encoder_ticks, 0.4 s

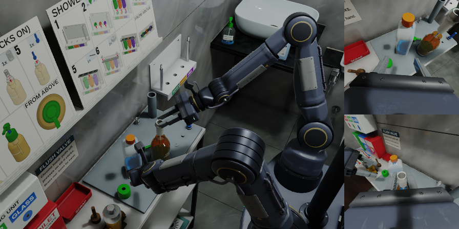R joints -9 26 5 118 137 19 9, 534 -9 220, 66 61 -44, 68 -74 0, 26. L joints -15 23 -24 117 74 21 67, 520 161 149, 57 -42 -71, -59 -81 1, 70. Torso joints 542. Base. Camera 100 729 1098, 34 -63 -70, -88 -48 1
1942,2347,2110,3386,3603,2260,2155,26,1878,2315,1779,3375,2886,2288,2815,70,542,0,0,2048

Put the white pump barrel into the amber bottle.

1922,2405,2057,3401,3648,2337,2095,23,1879,2315,1779,3375,2886,2288,2815,71,542,0,0,2048
